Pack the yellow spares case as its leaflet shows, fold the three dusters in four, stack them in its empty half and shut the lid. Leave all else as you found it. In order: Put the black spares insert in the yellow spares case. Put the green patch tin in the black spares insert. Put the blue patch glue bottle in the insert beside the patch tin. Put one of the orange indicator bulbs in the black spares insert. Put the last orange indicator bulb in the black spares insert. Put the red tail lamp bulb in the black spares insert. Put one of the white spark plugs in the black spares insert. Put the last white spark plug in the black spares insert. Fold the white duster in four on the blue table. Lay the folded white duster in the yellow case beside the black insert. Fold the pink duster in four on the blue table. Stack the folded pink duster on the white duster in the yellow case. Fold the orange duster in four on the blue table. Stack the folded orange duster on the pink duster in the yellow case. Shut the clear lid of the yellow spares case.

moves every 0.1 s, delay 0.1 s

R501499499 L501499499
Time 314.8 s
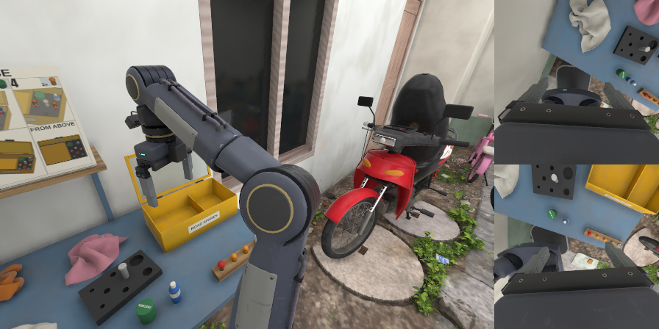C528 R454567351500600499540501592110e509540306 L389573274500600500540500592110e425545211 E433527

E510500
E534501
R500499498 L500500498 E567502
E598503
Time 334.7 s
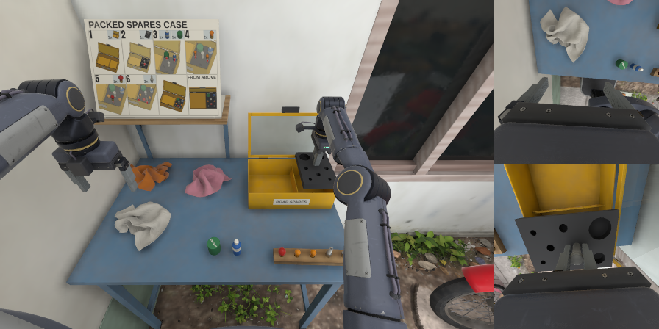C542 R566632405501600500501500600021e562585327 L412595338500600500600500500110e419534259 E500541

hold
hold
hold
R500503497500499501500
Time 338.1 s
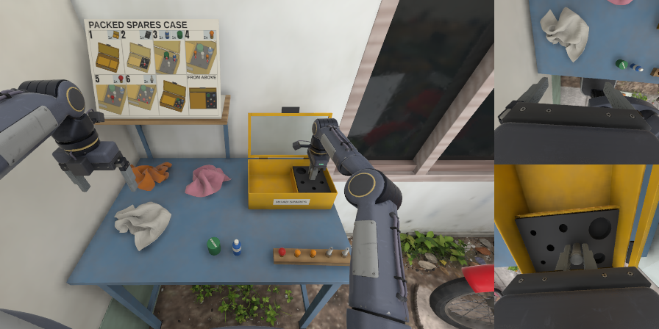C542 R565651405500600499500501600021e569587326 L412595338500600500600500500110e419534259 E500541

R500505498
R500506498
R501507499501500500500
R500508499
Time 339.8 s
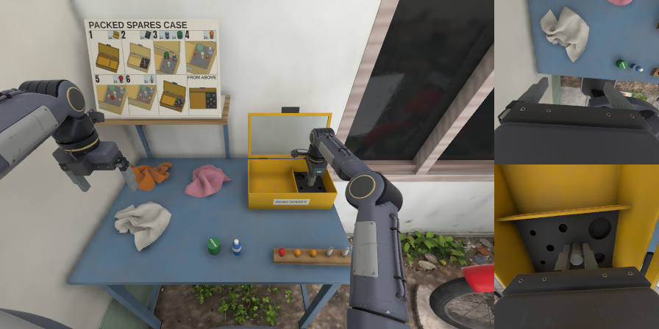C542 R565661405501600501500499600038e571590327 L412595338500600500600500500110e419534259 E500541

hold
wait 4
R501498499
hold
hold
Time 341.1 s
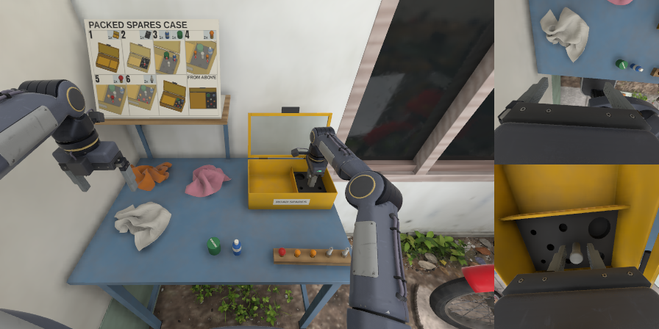C542 R566658405501600501500499600040e570588326 L412595338500600500600500500110e419534259 E500541

R500481498
R500481498500500500503
R500481499
R499482499500501500504
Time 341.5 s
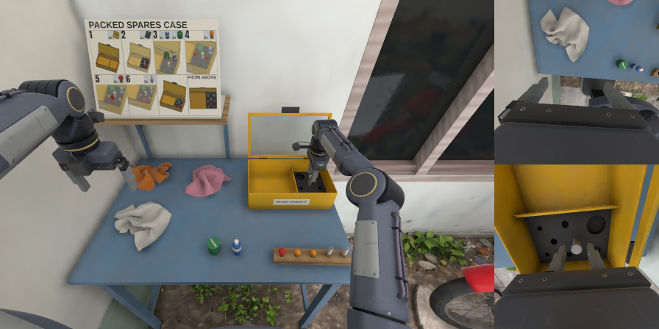C542 R566650405501600501500499600040e569586326 L412595338500600500600500500110e419534259 E500541

R499486495500507501500
R499490492501513501500
R499492491501515500500
R498493491501515500504
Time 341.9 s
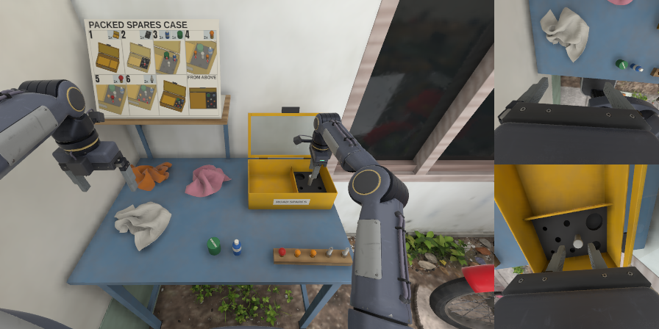C542 R565644403500600501514499599044e571580323 L412595338500600500600500500110e419534259 E500541

R498493492501515501500
R499492492501515501500
R498492491501515501500
R498492491501515501504
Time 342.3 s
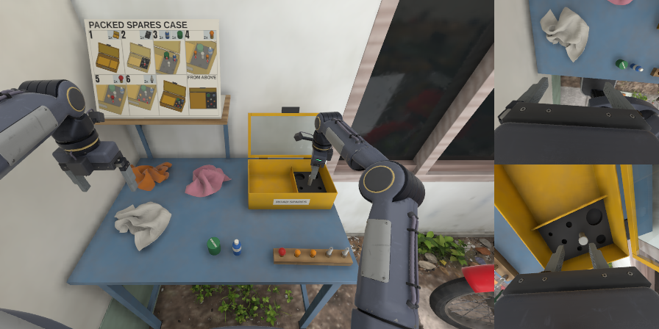C542 R564641400500600503536498593048e573574320 L412595338500600500600500500110e419534259 E500541

R498492491501516501500
R498492492501516500500
R498492492501515500500
R498492492501514501503
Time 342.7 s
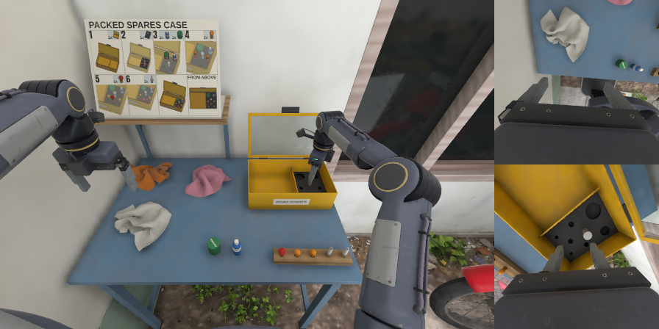C542 R563638396500600504557496582052e573569316 L412595338500600500600500500110e419534260 E500541

R499494494500511501500e503496496
R500496495500507500500e503499498
R500498497500504500500
hold
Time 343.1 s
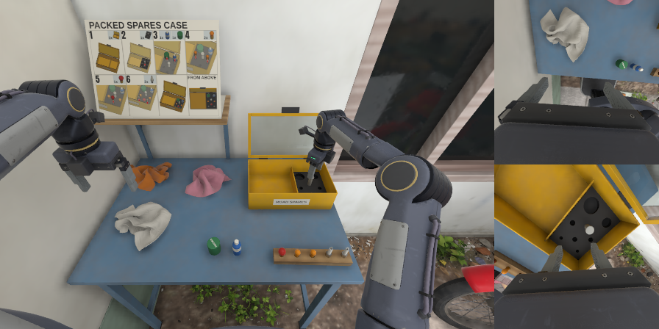C542 R563636394500600505569496572055e574567314 L412595338500600500600500500110e419534260 E500541

hold
hold
R494499494501502500500
R486499489501505501500
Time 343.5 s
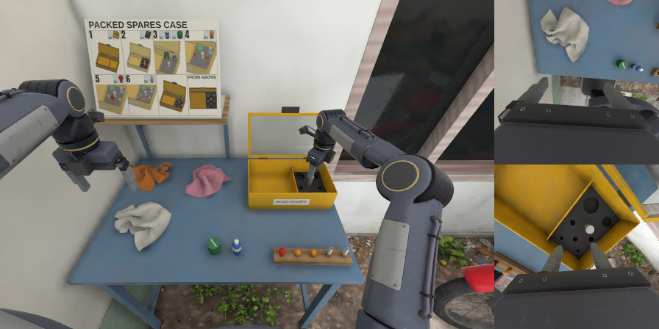C542 R562636393500600505570496571055e574566313 L412595338500600500600500500110e419534259 E500541

R478497483501508501500
R472497478502511501503
R471497477502512501500
R470497476502512502500
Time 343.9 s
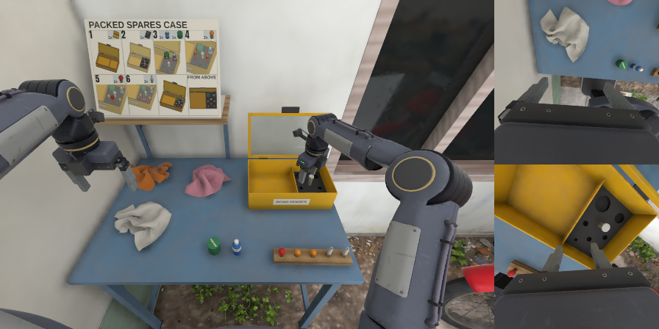C542 R550635385500600508580496559058e573558308 L412595338500600500600500500110e420534260 E500541

R470498476502512502500
R470497476502512501500
R470497477502511501500
R470497476502511502500
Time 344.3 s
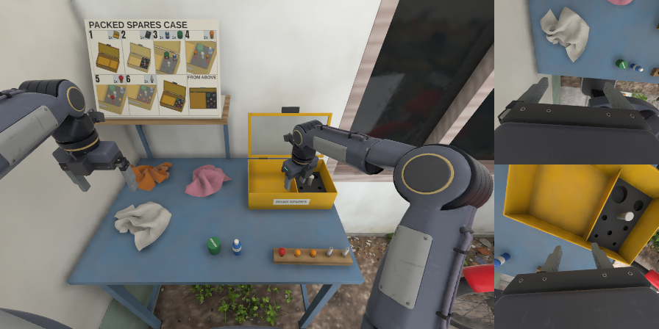C542 R537635375500599511590495544058e569550301 L412595338500600500600500500110e420534260 E500541

R470498476502512502500
R470497477502512502503
R471497477501511501500
R470498477501511501500
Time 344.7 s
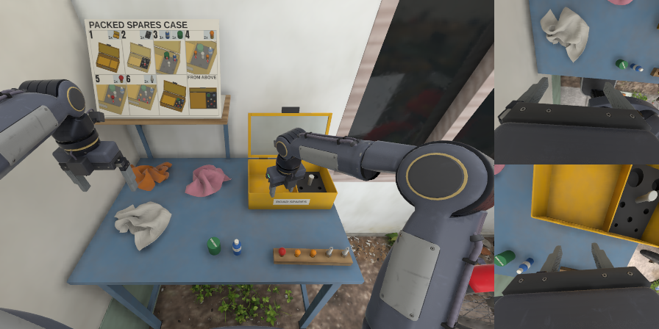C542 R524634365500599514596496527061e563545296 L412595338500600500600500500110e420534260 E500541

R470503479502508501500
R471508481502505501500
R471510481501504501500
R470510481501503501500
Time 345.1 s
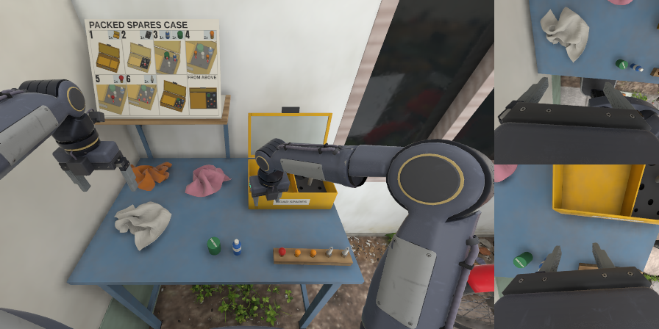C542 R510637357500599516599497517061e557543295 L412595338500600500600500500110e420534260 E500541

R470510481501503501500
R471510481501503501500
R471509482501503502500
R471510481501503502500
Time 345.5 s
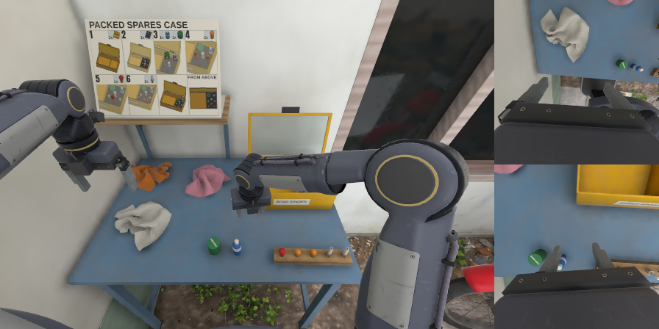C542 R497641349500598518599498512061e549543296 L412595338500600500600500500110e420534260 E500541

R472510482501504501500e481502503
R471510482501504501500e479503503
R471509482501503501500e477503501
R471510481501503501500e475503500
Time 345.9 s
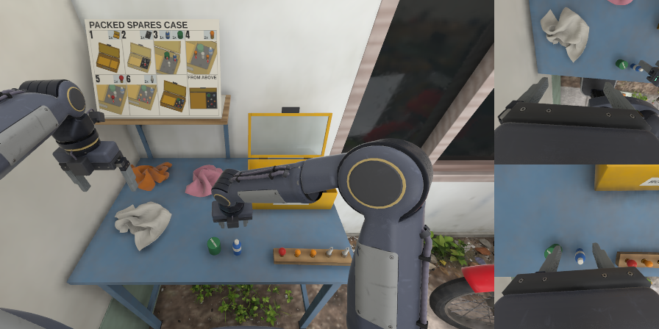C542 R484646341500598520600499506061e539544296 L412595338500600500600500500110e420534260 E500541

R471510481502503501500e474504499
R472509482502503501500
R479507486
R487504491500501501500
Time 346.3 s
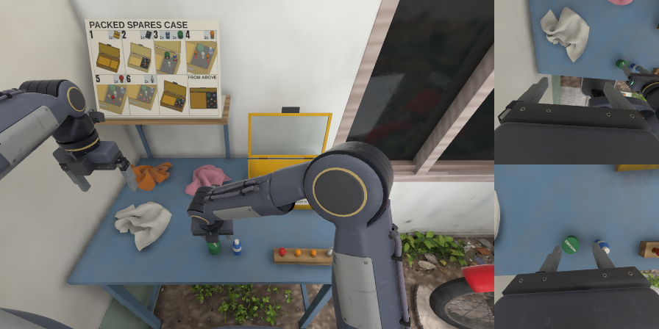C542 R472650334500598522600500502061e529545296 L412595338500600500600500500110e420534260 E500541

R494501495500501501500
hold
hold
hold
R500503500
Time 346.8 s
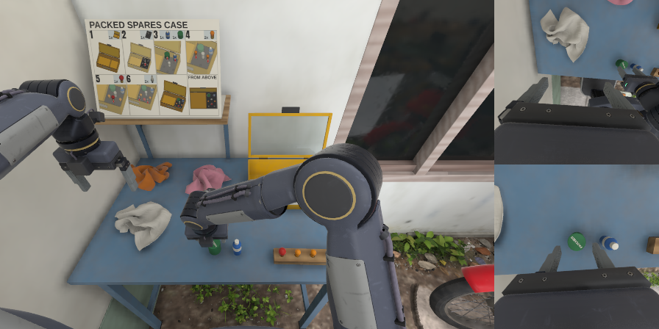C542 R470651333499598522600500501061e527546295 L412595338500600500600500500110e420534260 E500541

R500506501500500500497
R501510501
R501512502
R501514502
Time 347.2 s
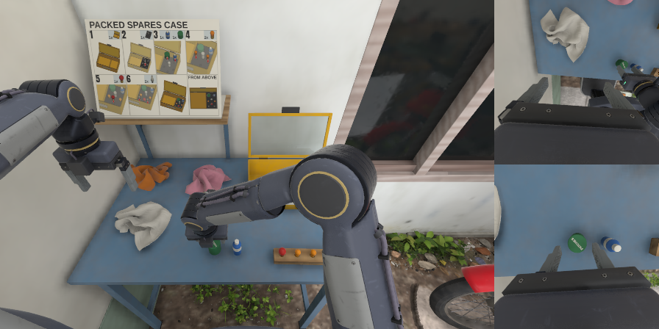C542 R470655334499598521600500501058e525547297 L412595338500600500600500500110e420534260 E500541

R501514502
R501514502
R500513502
R500510502
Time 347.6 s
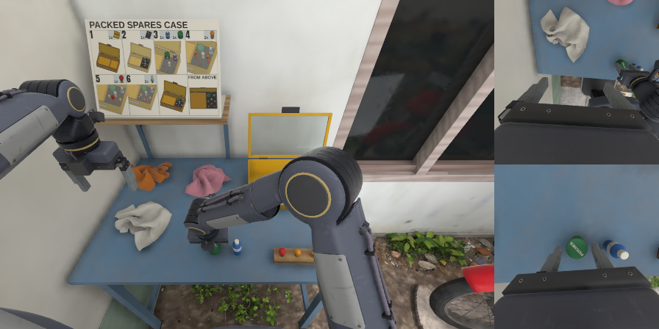C542 R470661335500598521600500501058e522550299 L412595338500600500600500500110e420534260 E500541

R501506501
R501502500501500500500
R501500499
hold
